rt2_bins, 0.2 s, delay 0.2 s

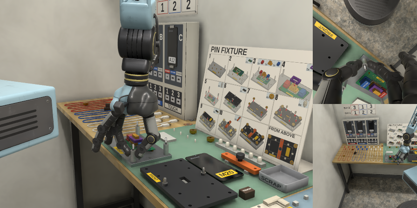R 481 -36 45, -1 7 -100, -14 99 7, 9, tips 0 -18 175, 30 95 176, 0 15 177, -30 95 176. Base. Camera -135 -482 350, 83 50 -23, 52 -85 0

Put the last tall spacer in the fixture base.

0 128 128 128 128 128 128 255 128 128 128 128 128 128 128 128 128 128 128 128 128 128 128
